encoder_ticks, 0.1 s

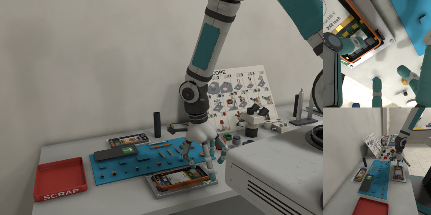R joints -11 31 126 -19 28 127, 458 39 50, -3 -17 -99, -13 -98 17, 76, tips 0 -46 147, 111 -36 131, 27 37 147, -27 37 146, -111 -36 131. Torso joints 663. Base. Camera -198 530 501, 85 -43 -31, -46 -88 -4
1920,2396,3479,1826,2372,3488,76,0,-46,147,111,-36,131,27,37,147,-27,37,146,-111,-36,131,663,0,0,2048

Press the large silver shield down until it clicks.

1920,2401,3478,1824,2368,3491,76,0,-46,147,113,-37,129,27,37,147,-27,37,146,-113,-37,129,663,0,0,2048
